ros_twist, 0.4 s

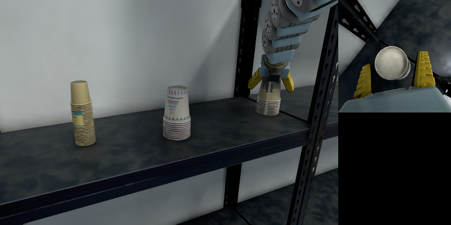R 726 -391 83, 48 -43 -77, -67 -74 0, 92. Camera 80 273 316, 85 -39 -35, -41 -91 0

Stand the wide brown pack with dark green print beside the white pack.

twist: {linear: {x: 0.000, y: -0.001, z: 0.001}, angular: {x: 0.00, y: 0.00, z: 0.00}}
gripper: {position: 0.054}
